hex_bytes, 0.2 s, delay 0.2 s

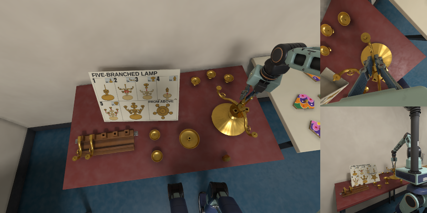R 382 652 349, 0 100 1, 87 0 -49, 11. Base. Camera 814, -4 90 43, 100 4 0

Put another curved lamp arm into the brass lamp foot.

8007FF7F9800800800C62800800800
